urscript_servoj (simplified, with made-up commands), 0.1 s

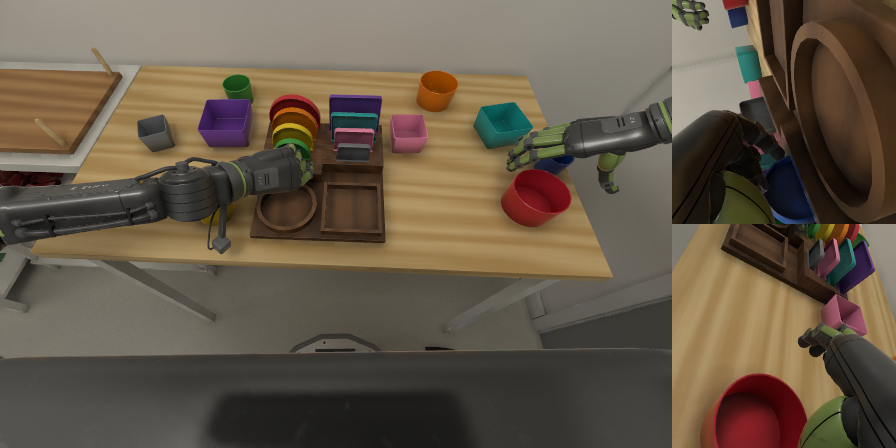R joints 80 84 -84 94 123 -71 -67, 402 -398 92, -3 2 -100, 35 94 0, 96, tips 14 -35 108, 21 128 109, 4 128 110, -12 128 106, -31 122 87. L joints 68 55 -96 124 6 -29 -1, 478 89 54, 85 -5 -53, 5 100 0, 48, tips 15 -4 124, 15 -90 125, 6 -43 74, -10 -40 66, -21 -39 60. Torso joints 407. Base. Head -1 61. Camera 87 -2 508, 49 -1 -87, -1 -100 0
right: servoj([1.4007, 1.4626, -1.4739, 1.6322, 2.1546, -1.2317, -1.1643])
right: rq_move(0)
right: set_thumb([0.014, -0.035, 0.108])
right: set_index([0.021, 0.128, 0.109])
right: set_middle([0.004, 0.128, 0.110])
right: set_ring([-0.012, 0.128, 0.106])
right: set_little([-0.031, 0.122, 0.087])
left: servoj([1.1915, 0.9640, -1.6742, 2.1715, 0.1085, -0.5095, -0.0133])
left: rq_move(128)
left: set_thumb([0.015, -0.004, 0.124])
left: set_index([0.015, -0.090, 0.125])
left: set_middle([0.006, -0.043, 0.074])
left: set_ring([-0.010, -0.040, 0.066])
left: set_little([-0.021, -0.039, 0.060])
set_torso([0.407])
set_base([0.000, 0.000, 0.0000])
set_head([-0.0135, 1.0610])

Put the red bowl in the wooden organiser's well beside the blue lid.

right: servoj([1.3818, 1.4560, -1.4819, 1.6279, 2.1548, -1.2088, -1.1776])
right: set_thumb([0.015, -0.024, 0.116])
right: set_index([0.021, 0.115, 0.119])
right: set_middle([0.004, 0.116, 0.119])
right: set_ring([-0.012, 0.118, 0.115])
right: set_little([-0.028, 0.113, 0.096])
left: set_middle([0.006, -0.044, 0.074])
left: set_little([-0.022, -0.039, 0.060])
set_base([0.000, 0.000, -0.0001])
set_head([-0.0112, 1.0605])
